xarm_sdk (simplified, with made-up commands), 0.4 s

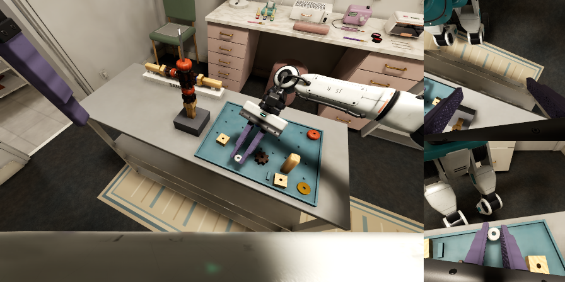R 388 -84 812, -49 45 -74, 67 74 0, 23. L 300 270 1084, 0 0 -100, -11 99 0, 128. Camera 142 0 1257, 57 0 -82, 0 -100 0
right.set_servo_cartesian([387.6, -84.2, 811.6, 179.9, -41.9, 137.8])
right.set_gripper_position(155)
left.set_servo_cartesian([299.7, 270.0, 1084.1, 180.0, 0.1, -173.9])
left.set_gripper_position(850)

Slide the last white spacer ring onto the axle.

right.set_servo_cartesian([423.9, -56.0, 896.3, 180.1, -42.3, 122.5])
right.set_gripper_position(0)
